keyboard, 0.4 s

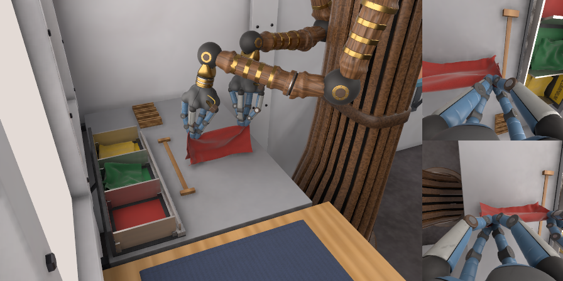R 105 665 1165, -10 94 -32, -92 4 39, 1, tips 0 -12 180, 11 -2 180, 0 8 183, -14 2 180. L -73 669 1096, -22 97 -9, -38 -17 -91, 3, tips 0 9 181, 10 0 184, -3 -13 181, -15 -4 181. Base. Camera 794, -1 54 84, 100 2 0

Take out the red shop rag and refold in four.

R> a26 f56 w68 k5 l3 x1 thumb 0 4 -2 index -7 0 -4 middle 0 -7 -5 ring 7 0 -4 L> a28 f55 w69 k3 l4 x3 thumb 0 -5 -3 index -7 0 -4 middle 0 6 -4 ring 6 0 -4
